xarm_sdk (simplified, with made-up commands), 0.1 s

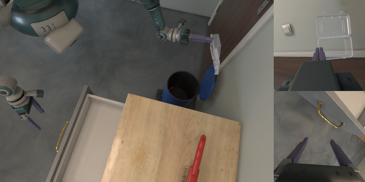R 318 -254 822, 34 -6 -94, 88 -32 34, 80. L 392 598 916, 75 61 26, 15 22 -96, 1. Camera 683 42 1643, -31 17 -94, 49 87 0
right.set_servo_cartesian([318.1, -253.7, 822.1, 160.2, -3.1, 71.0])
right.set_gripper_position(850)
left.set_servo_cartesian([392.2, 597.7, 915.7, -75.2, 4.4, -49.8])
left.set_gripper_position(13)

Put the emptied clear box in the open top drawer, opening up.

right.set_servo_cartesian([318.1, -253.6, 822.7, 160.1, -3.1, 71.0])
left.set_servo_cartesian([406.3, 577.6, 924.2, -77.6, -1.2, -50.4])
left.set_gripper_position(0)
